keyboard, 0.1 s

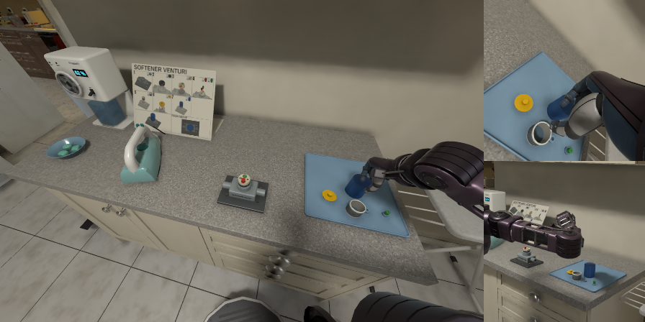R 333 382 283, -1 100 0, 21 0 98, 14, tips 12 21 104, 13 59 105, 5 36 62, -8 34 55, -18 33 50. Base. Camera 529, 0 72 70, 100 0 0

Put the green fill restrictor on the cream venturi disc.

> d25 f2 s4 e1 x1
